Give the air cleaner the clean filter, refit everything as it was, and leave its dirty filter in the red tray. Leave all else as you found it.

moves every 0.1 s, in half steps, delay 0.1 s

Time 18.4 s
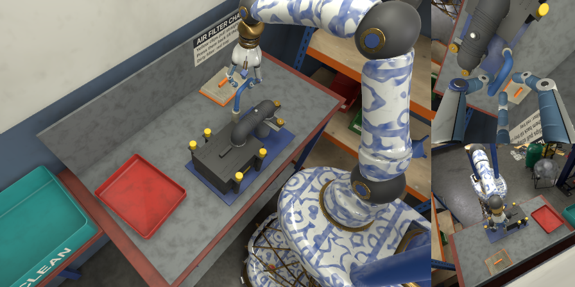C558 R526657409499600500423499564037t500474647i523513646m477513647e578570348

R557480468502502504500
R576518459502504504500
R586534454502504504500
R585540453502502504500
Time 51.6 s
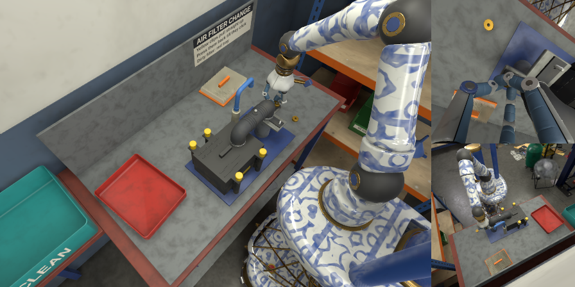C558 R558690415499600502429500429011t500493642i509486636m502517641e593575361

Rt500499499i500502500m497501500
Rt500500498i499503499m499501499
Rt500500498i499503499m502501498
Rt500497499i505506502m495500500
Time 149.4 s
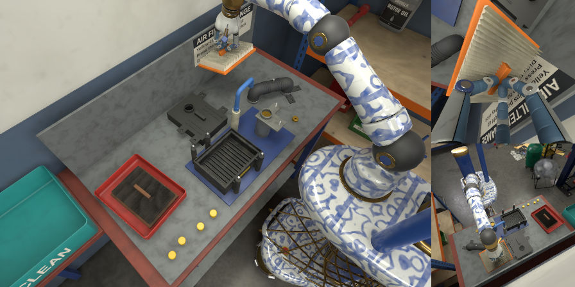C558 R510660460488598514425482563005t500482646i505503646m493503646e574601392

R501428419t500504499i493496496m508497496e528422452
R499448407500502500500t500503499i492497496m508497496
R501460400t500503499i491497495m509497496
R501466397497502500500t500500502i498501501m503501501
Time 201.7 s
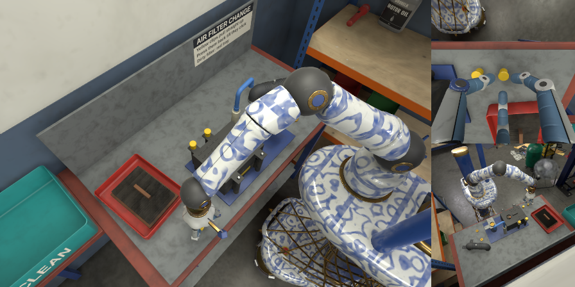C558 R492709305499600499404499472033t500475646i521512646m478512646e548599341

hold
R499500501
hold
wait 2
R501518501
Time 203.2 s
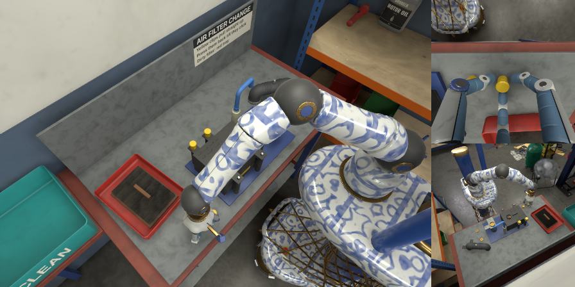C558 R491718305500600499404500473030t500477646i520511646m480511646e544605340

Rt500504500i496498500m504498500
Rt500504500i496498500m504498500
Rt500504500i496498500m504498500
Rt500504500i496498500m504498500
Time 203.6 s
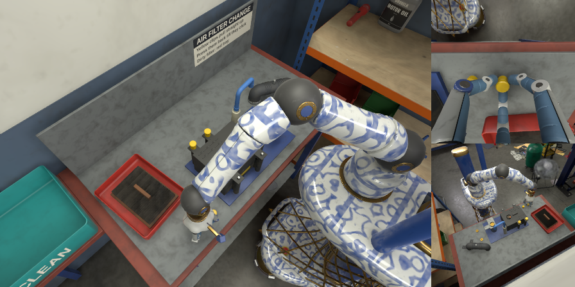C558 R491718305500600499404500473020t500482646i515509646m484509647e544605340

Rt500504500i496498500m504498500
Rt500499500i499500500m501500500
Rt500504497i493496496m507496496
Rt500510495i487492492m513492492
Rt500514493i483490489m517490489
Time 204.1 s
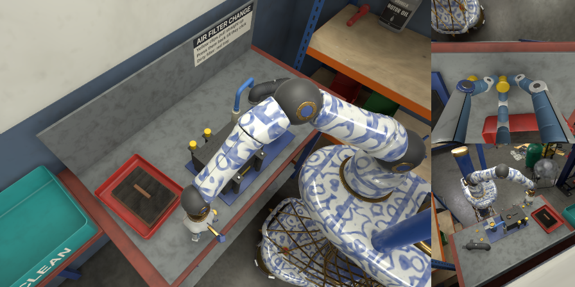C558 R491718305500600499404500473016t500483646i513508646m486508646e544605340

Ri484491490m516491490
hold
hold
R501480501
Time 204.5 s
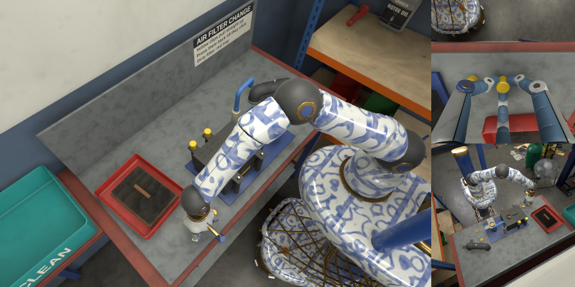C558 R491718305500600499404500473014t500484645i513508645m487507645e544605340

R504456504i485490491
R518436516
R531428529
R541428541
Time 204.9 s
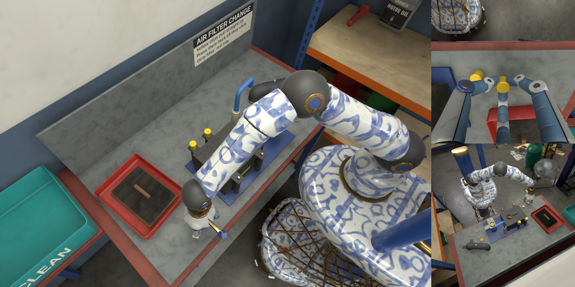C558 R494708308499600499404499473014t500484645i513507646m487507645e551595343

R547432549
R551438553
R556440557e568446536
R560444559499500499500
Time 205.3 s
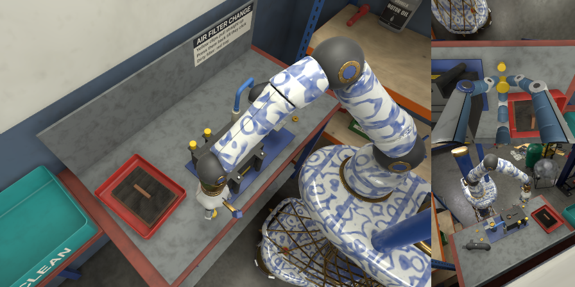C558 R504694318499600499404499473014t500484645i513507646m487507645e565582350

R560446559
R557452556
R554464553
R540486542
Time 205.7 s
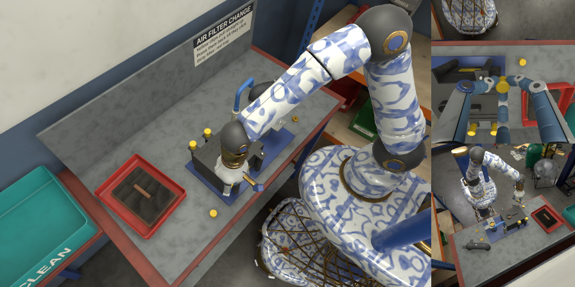C558 R517683331498600499404498473014t500484645i513507646m487507645e581572354

R524506525
R509510511
R504504504
hold
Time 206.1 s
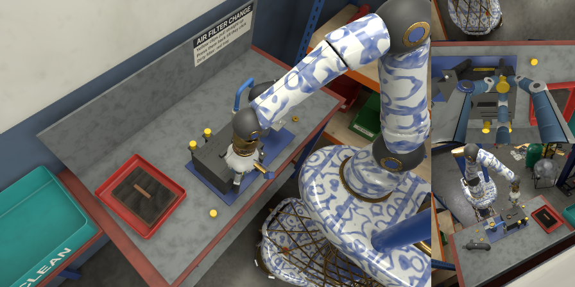C558 R521683336499600499404499473014t500484645i513507646m487507645e583571354

hold
hold
R503510503m515491492
R504520504501498501500
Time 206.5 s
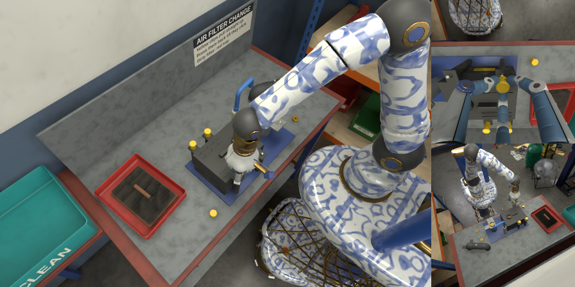C558 R522684336499600499404499473014t500484645i513507646m487507645e583571355

R501522501
R501520501
R501514501
hold
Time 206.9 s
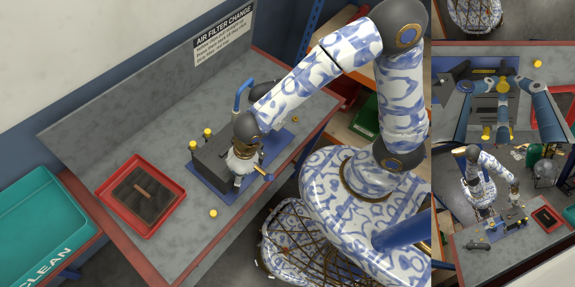C558 R522688337499600500404499472014t500484645i513507646m487507646e581572355

hold
hold
R500508500t500519489i476485482m523486483
R500516500t500526484i469481474m530482475
R500518500i469481473m531481474
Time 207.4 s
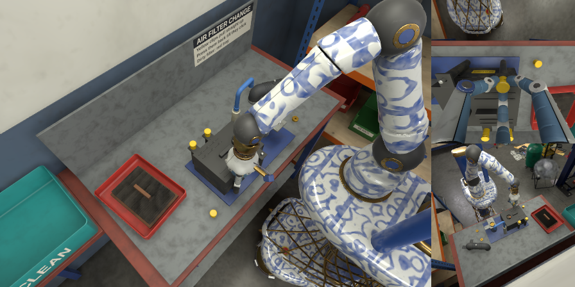C558 R522690337499600500404499472013t500485645i513507645m488507645e580573355

R500522500i469481474m530482475
R500520500m530483476
Ri469482475m531483475
hold
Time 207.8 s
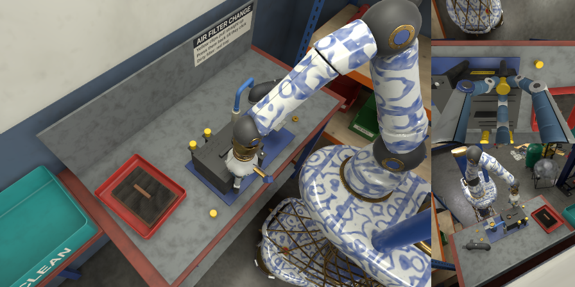C558 R521691337498600500404498472012t500486644i512507644m488506644e579573356

hold
R503510500
R503502500
R501496499
R501492499
hold
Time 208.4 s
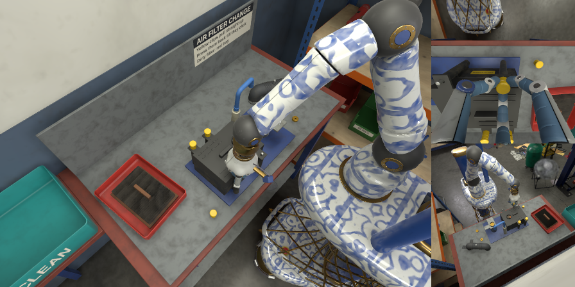C558 R521690337499600500404499472012t500485645i512508645m488507645e580573355

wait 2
Rt500514493i482489489m517490489
Rt500500499i499500500m501500500
Rt500499500i501500500m499500500
Rt500499500i501500500m499500500
